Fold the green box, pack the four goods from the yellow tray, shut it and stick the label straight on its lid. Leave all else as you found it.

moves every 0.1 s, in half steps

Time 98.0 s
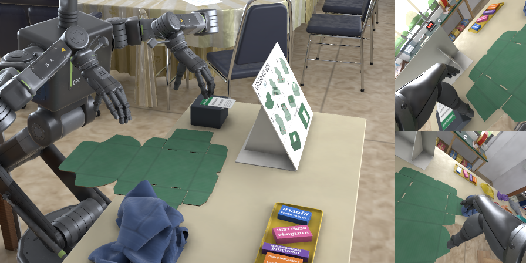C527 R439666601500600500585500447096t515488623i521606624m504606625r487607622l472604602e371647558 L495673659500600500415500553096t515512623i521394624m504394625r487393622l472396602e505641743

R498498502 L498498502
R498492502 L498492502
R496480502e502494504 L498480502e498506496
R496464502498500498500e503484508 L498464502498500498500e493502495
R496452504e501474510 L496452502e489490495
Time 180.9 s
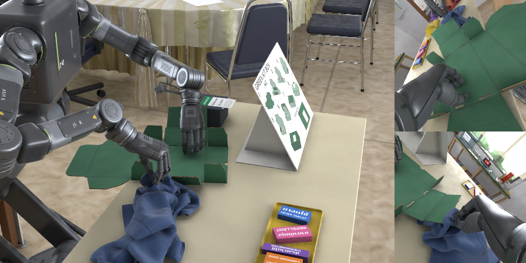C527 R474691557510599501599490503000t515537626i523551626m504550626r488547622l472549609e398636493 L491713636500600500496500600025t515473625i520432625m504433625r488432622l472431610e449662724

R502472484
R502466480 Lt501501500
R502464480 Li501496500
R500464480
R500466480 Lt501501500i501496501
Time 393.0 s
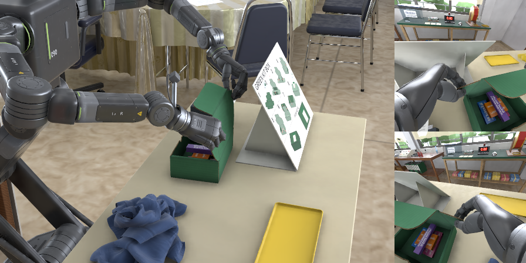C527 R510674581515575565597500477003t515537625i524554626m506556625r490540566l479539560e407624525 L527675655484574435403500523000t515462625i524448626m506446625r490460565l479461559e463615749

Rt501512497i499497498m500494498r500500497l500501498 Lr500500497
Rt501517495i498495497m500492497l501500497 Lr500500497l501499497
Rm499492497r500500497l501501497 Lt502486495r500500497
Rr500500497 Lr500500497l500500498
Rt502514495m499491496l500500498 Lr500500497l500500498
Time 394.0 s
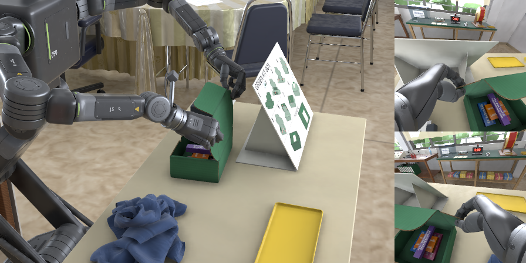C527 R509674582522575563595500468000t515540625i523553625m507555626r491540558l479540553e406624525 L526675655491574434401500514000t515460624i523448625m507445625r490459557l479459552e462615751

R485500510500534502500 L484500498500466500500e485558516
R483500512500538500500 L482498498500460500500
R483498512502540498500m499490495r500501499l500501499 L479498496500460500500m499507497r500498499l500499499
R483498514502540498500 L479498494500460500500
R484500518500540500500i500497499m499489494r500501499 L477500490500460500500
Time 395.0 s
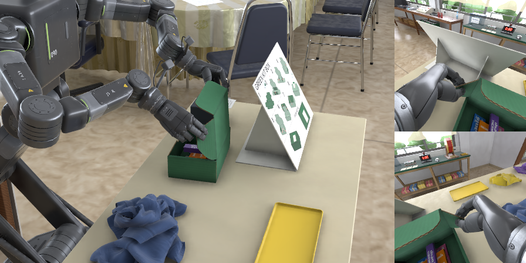C527 R502675587557574536554500416000t514542624i524554625m507555625r490543556l478542551e412639532 L518675653534574442414500449000t514459624i524447626m506445626r490457556l478458551e465632743

R489500547500520500500i498493497m498489495e547516544 L468500459500478500500i498510496m500506496
R489504549500512498500e538514538 L470504459500488496500
R485512546497504490500t501514495i498493498m499493497 L468512465499496490500i498511496m500502499
R476522541497498486500 L461522474497502486500
R469532533497494486500t496514495i499490497m500494497 L458532482497506486500t497487495i497514495m500501500
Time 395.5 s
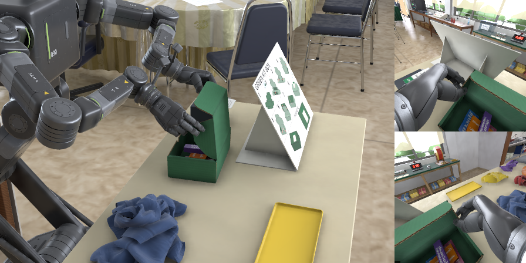C527 R499676596567570524539494408002t520541624i524561627m506553625r490543556l478542551e418645540 L511676647549570448424505436001t521460624i525441627m506448624r490457556l478458551e468638733

R469540527499494488500 L459540488497506486500e482550500
R470548523499494488500t494512496i499487496 L461546492497506488500t494487496m500501500e474562503
R474550519499492488500t497514495i498485495 L467550493497508490500e468564505
R478552516497492490500e472542505 L473554495497508490500e465560510
R481554512497492490500e465550508 L478556498499508490500e463556510
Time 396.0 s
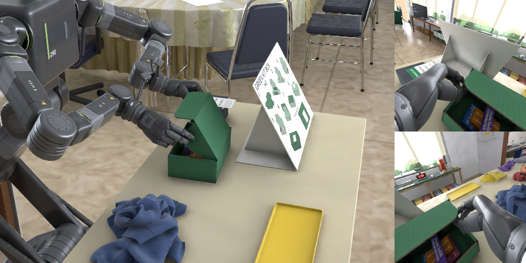C527 R492684598576561522538487408003t519540625i525563627m506553625r490543556l478542551e413654541 L503684648557561446425513435003t518461625i526439628m506447625r490457556l478458551e461652735

R483554508499494490500e459552508 L482556500499506490500e461552510
R486544505499494492500e462540506 L486546499499506492500e467542509
R493526507t500515494m500494497 L492528497
hold
Lt499486494i495518494m500501499
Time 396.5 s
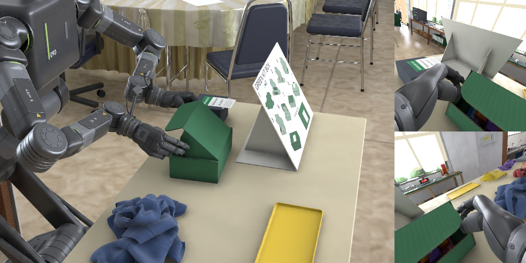C527 R488692598581555522537482409003t518540625i526562627m506554625r490543556l478542551e406662542 L500692649562555444426518436003t516462625i526439628m506447625r490457556l478458551e454661736

hold
hold
R499508508t501516494 L498510496m500499500
R499512506t501512496i497489497m499495498 L496514496e490512503
Rt500504499i499496499m500498499 Lt498487496i497517494m500504498
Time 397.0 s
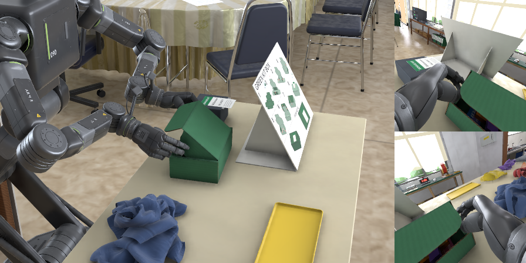C527 R488693598581555522537482409003t519540625i525562627m506553625r490543556l478542551e406662542 L500693649562555444425518436003t516462624i524440627m506447624r490457556l478458551e454662736

R498508504t500499500i500501500m500501500
R498504502t500499500i501502500m500502500
Rt499498500i500502500m500502500
R498504500t499497500i500502500m500503500 Lt498485495i497517494
R494502499t499494500i499503499m500506500r500499501l500499501
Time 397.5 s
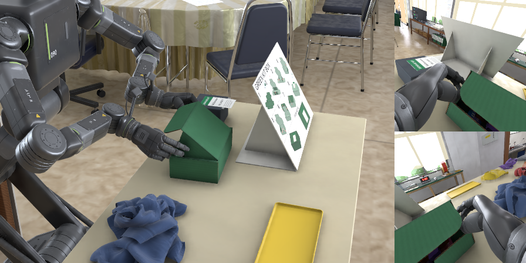C527 R488694598580556523539483409009t519537625i526566627m506556625r490543556l478542551e405662542 L500694649562555444425518436003t516463625i525441627m506448624r490457556l478458551e453662737

R478494498t498492500i499504498m500509500r500499502l500500503
R461484496t497493500i498502498r500498506l500499504e473504487 Lm500501500
R455476474i499500499r500499504l501497504e453500473
R461470454498496500500i499497500r500497504l501498504 Li495517494
R483460453493484507500t498502499i500496500r500498503l501499504 Li495514495m500502499
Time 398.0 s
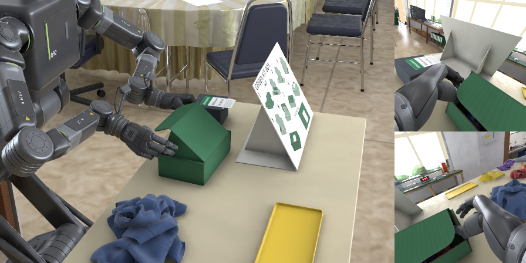C527 R480691596579556524540483410028t517524626i524569625m506565625r490541561l478539556e397661536 L500694648560555443424517437001t517463625i525445626m506450623r490457556l478458551e453662736

R505452465487468513500t496509498r500499503l500500502
R518446480484458518500t496512497l500500502
R523448492484454520500t499504499r500501501
R526448501484454520500t501500500r500501501e496416462
R527450509484454518500t501498501r500501501e508422475
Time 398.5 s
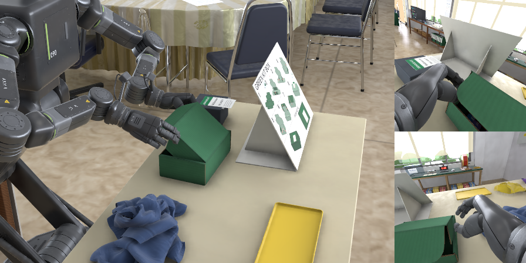C527 R482678590557571540571481433020t514530624i524565625m506565625r490540565l478539559e393641523 L500694648561555443425517437000t517464625i523446626m506452623r490457556l478458551e453662736

R526460523484454518500r500501501
R528470539486456518500 Lt497483494i499511495m500499500
R528478557489464515500
R525490564491476509500
R515506547494488505500
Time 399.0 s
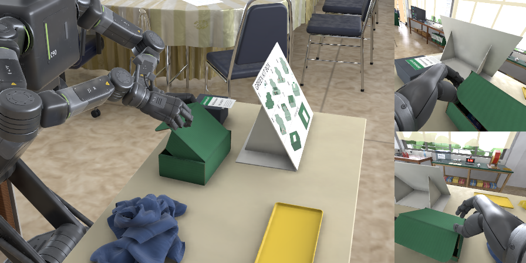C527 R488672601532582547592486463021t515529624i524565625m506565625r490540566l478539560e403631525 L500694649561556443425517437000t517463625i525446626m506451623r490457556l478458551e453662737

R506516523
R501522510e509508507
R501520508 L498504500t497488496i497509497m500501500
R501512506 L498504502t499496499i499503499m500501500e494506505
L500504504t500501500i500499500m500499500e489510507
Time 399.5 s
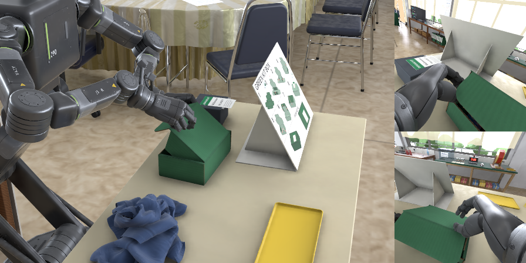C527 R490676605530583547592486465019t516531624i524565625m506565625r490540566l478539560e407633527 L500694649560556443424517437001t517464625i525445626m506451623r490457556l478458551e453663737

R498502502t499497500 L500500504t500501500m500498500e487512507
L498498504t499502500i500498500m500497500e488508505
L496500504i500497499m500497500e492506505
Rt499496501 L495496507t499504500i500493500m500493501r500501501l500501501
L481490508t498507499i500491500m500489502r500500503l501503503
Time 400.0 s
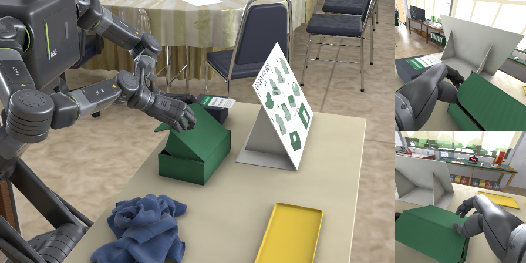C527 R490676605530583547592486464020t516530624i524565625m506565625r490540566l478539560e407633527 L500695650560556443424517437009t517468626i525441625m506446623r490457556l478458551e450665738

L467484515t497507498i499494500m500490502r500501504l500501503
Rt499496501 L467478533t498502499r500502507l501501505
L479472548500502500500t499499500m500497501l501501504
L494460545508512497500t500502500i500496500m500495500r500500503l500500502e498454557
Rt498495501 L505450530518522496500t500501500i500497500m500496500r500500502l500500502e507438554
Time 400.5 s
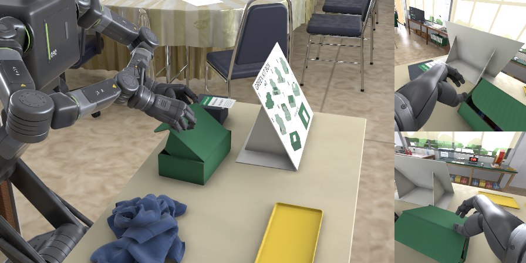C527 R490676605530583547592486464020t515530624i524565625m506565625r490540566l478539560e407633527 L494688658558557442422519440023t515473624i524434625m506435625r490459564l478461557e448660748

L510442517525532493500t500507500i500493500m500492500r500500502e509430551
L511438507527536493500t500502500i500498500m500497500e507430548
L510436503530538495500t500507500i500494500m500493500r500501501l501500501e504428544
L510436501530538495500t500502500i500498500m500498500e502426540
L508438501529538493500t500507500i500493500m500493500
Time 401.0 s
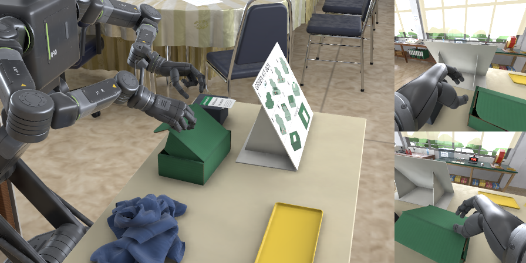C527 R490676605530583547592486464022t515528625i524565625m506565625r490540566l478539560e407633527 L496673660543569442410534474038t515480624i524427626m506426625r490460566l479460559e449641760

L506442499527536493500t500510500i500489500m500490500l500501501
L504462500516524496500t500510500
Rt499497500 L502484500506510499500
Lm500498500
Rt499498500
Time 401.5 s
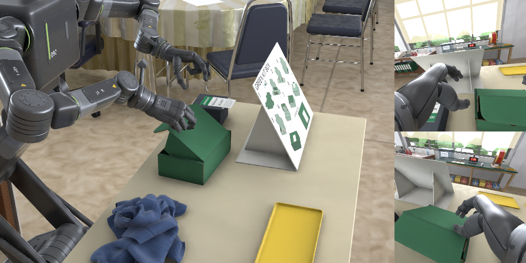C527 R490676605530583547592486464022t515528624i524565625m506565625r490540566l478539560e407633527 L497666660535576445408539495058t515490624i524416626m506417625r490460566l479461560e449632764

L495498494500502498500
L486498461506512495500
L474498426511522493500e544510453
L471498408515528490500e552510438
Rt500499501 L470500407517530490500e552508434
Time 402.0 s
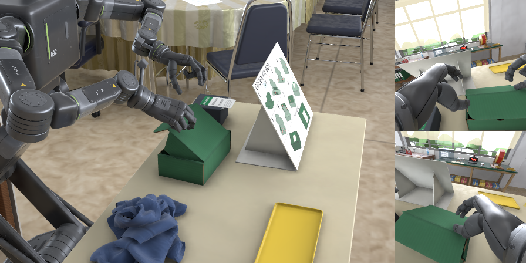C527 R490676605530583547592486464022t515528624i524565625m506565625r490540566l478539560e407633527 L493666648531578446410543511059t515490624i524416626m506416625r490460566l479461560e456634756

L469504409515532490500e547504431
L467508413513530491500
L471528429509520493500
Rt499499500 L478548444506510495500
L489546469502504498500
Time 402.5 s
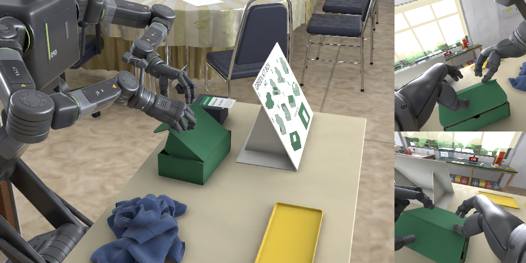C527 R490677605530583547592486464022t515528625i524565625m506565625r490540566l478539560e407633527 L486671628525582448418547533059t515490624i524416626m506416625r490460566l479461560e465639739

L501532488
L506524497e498510498
R498494502t499498499i500501500m500501500 L506524499e500506498
R498480500 Le500504498
R498464500t500497500i500502500m500502500 L500506502
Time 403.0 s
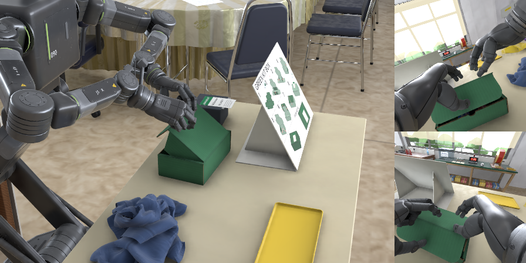C527 R490676605530583547592486464023t514528624i524565625m506565625r490540566l478539560e407633527 L487679625525582448419547534059t515490624i524416626m506416625r490460566l479461560e464643737

R498456500t501499500
R502458500
R518476494
R529492491 L500498500
R523500494
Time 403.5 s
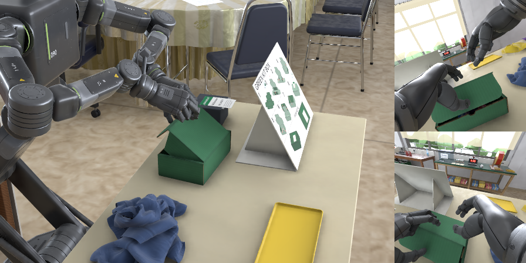C527 R492668604530583547592486464026t515526624i524567625m506567625r490540566l478539560e408629527 L487679625525582448419547534059t515490624i524416626m506416625r490460566l479461560e464643737

hold
hold
hold
hold
R532522497509502511500i500501500m500501500e519498512
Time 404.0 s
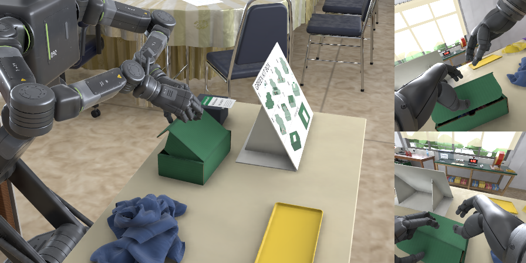C527 R495669604530583547593487464026t515526624i524567625m506567625r490540566l478539560e408629527 L487679625525582448419547534059t515491624i524416626m506416625r490460566l479461560e464643737

R564546496516502522500t500499500e536498522
R580556494521502526500m500501500e548502533 Lt500499500
R580556496521504526500i500501500m500501500
R578558500521504526500t500499500
R573558507521504526500t500499500i500501500m500501500
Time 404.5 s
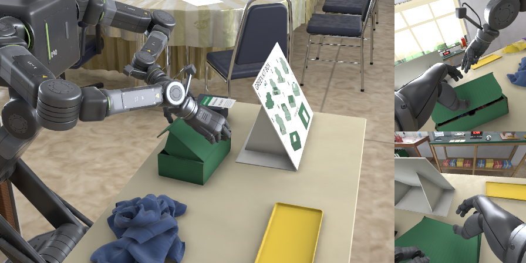C527 R515684603511578562591516462028t515525624i524569625m506569625r490540566l478539560e421630536 L487679625525582448418547534059t515491624i524416626m506416625r490460566l479461560e464643737

R566562513516504520500
R554568521512504515500t500498500i500501500m500501500
R529576527507502507500t500499500
R503574526e514536535
R492548517 L504504500
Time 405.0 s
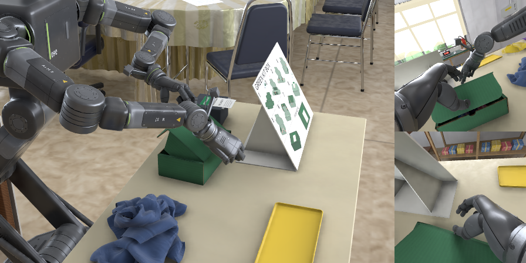C527 R523702609505573568589528463031t515524624i524570625m506570625r490540566l478539560e430639550 L487679625525582448419547534059t515491624i524416626m506416625r490460566l479461560e464643737

R494516505 L510512497t499498500
L514516495
L516516494
L521516492
Rt500499500 L525516489
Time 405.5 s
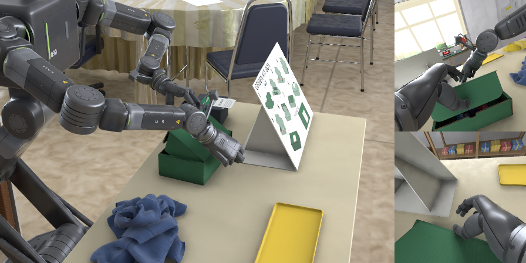C527 R523703609506574568588528462029t515526624i524570625m506570625r490540566l478539560e430640551 L491683624525582448419547534059t515491624i524416626m506416625r490460565l479461560e464645736

R498500502 L514522495
Rt499495501 L498532500r500499503
Rt499494501 L486538505r500500503
Rt499493501 L484536506t500494500r500500504e490518503
Rt499493501 L488520505e494508503
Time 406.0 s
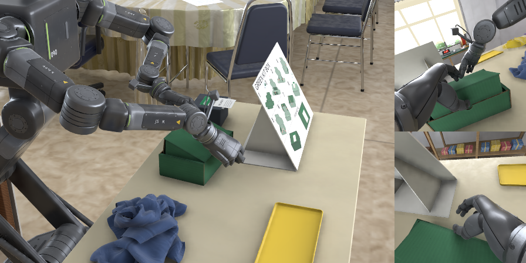C527 R523703609506573568588528462029t516526624i524570625m506570625r490540566l478539560e431640551 L490691624526582449419547534060t515491624i524416626m506416625r490460566l479461560e462649735

Rt499493501 Lt500495500r499500503
hold
Rt498493501
L498502500r500500501
hold
L496504500504500500500t501500500i500497500m500497500
